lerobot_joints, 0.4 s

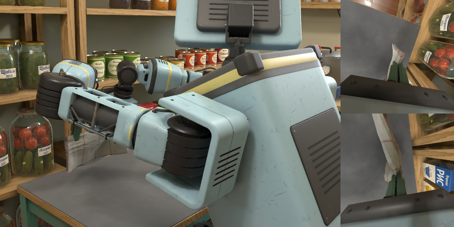R joints 118 16 -82 70 75 -89 -38, 653 -90 172, 26 0 -97, 97 0 26, 2. L joints 128 16 -100 70 -90 78 -36, 652 91 174, 26 0 -97, 97 -1 26, 2. Torso joints 395. Base. Camera -382 822 575, 63 -73 -25, -75 -66 3
{"right_j1.pos": 117.8, "right_j2.pos": 16.2, "right_j3.pos": -81.5, "right_j4.pos": 69.8, "right_j5.pos": 75.3, "right_j6.pos": -88.9, "right_j7.pos": -37.6, "right_grip.pos": 2, "left_j1.pos": 128.4, "left_j2.pos": 16.4, "left_j3.pos": -99.6, "left_j4.pos": 70.3, "left_j5.pos": -90.2, "left_j6.pos": 78.2, "left_j7.pos": -36.1, "left_grip.pos": 2, "t1.pos": 395.3, "forward.pos": 0.0, "left.pos": 0.0, "turn_left.pos": 0.0}

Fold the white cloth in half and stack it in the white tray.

{"right_j1.pos": 117.8, "right_j2.pos": 16.3, "right_j3.pos": -81.6, "right_j4.pos": 69.8, "right_j5.pos": 75.2, "right_j6.pos": -88.9, "right_j7.pos": -37.6, "right_grip.pos": 0, "left_j1.pos": 128.5, "left_j2.pos": 16.3, "left_j3.pos": -99.7, "left_j4.pos": 70.3, "left_j5.pos": -90.3, "left_j6.pos": 78.3, "left_j7.pos": -36.1, "left_grip.pos": 3, "t1.pos": 395.4, "forward.pos": 5.6, "left.pos": -50.7, "turn_left.pos": 0.0}
